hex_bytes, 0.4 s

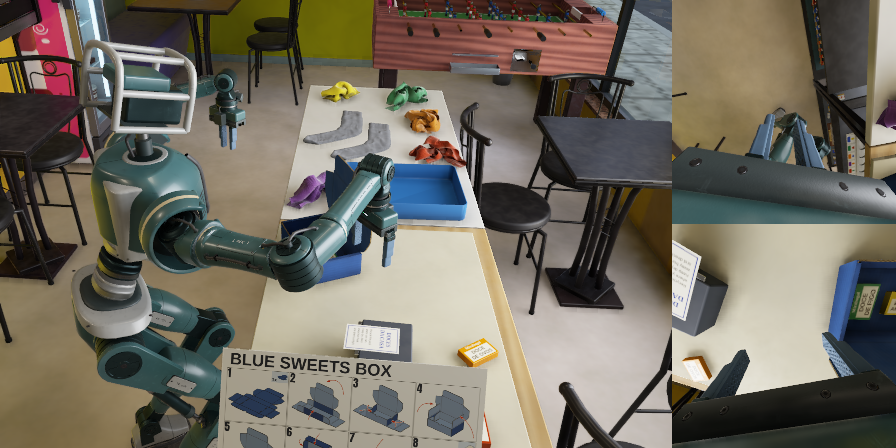R 104 791 1133, 0 100 0, -59 0 80, 98. L -324 827 1761, -3 100 -5, 85 0 -52, 26. Base. Camera 964, 2 54 84, 100 -3 0

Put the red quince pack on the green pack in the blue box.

89D4588878576F798D1CD800800800800800800C3A800800800
